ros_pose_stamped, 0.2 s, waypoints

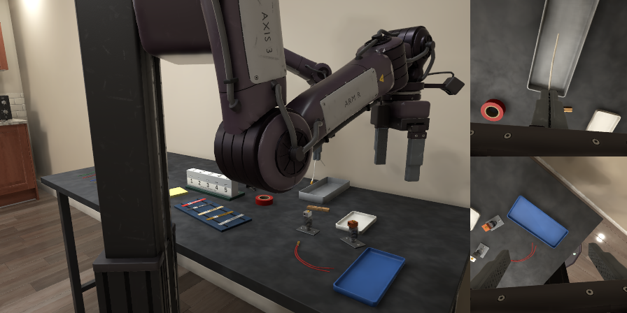R 375 11 254, 0 0 -100, 0 -100 0, 110. L 367 543 154, 0 -1 -100, 86 -51 0, 1. Base. Camera 80 -565 406, 0 98 -21, 100 0 -3
right_pose: {position: {x: 0.3750, y: 0.0113, z: 0.2541}, orientation: {x: 1.000, y: 0.000, z: -0.001, w: 0.001}}
right_gripper: {position: 0.1100}
left_pose: {position: {x: 0.3672, y: 0.5428, z: 0.1542}, orientation: {x: 0.868, y: 0.496, z: -0.003, w: 0.001}}
left_gripper: {position: 0.0006}
base: {forward: 0.0000, left: 0.0000, turn_left: 0.000}

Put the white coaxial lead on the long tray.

right_pose: {position: {x: 0.3757, y: 0.0121, z: 0.2539}, orientation: {x: 1.000, y: 0.000, z: 0.000, w: 0.000}}
left_pose: {position: {x: 0.3745, y: 0.5537, z: 0.1186}, orientation: {x: 0.868, y: 0.496, z: -0.002, w: 0.002}}
left_gripper: {position: 0.0000}
base: {forward: -0.0001, left: -0.0002, turn_left: 0.000}
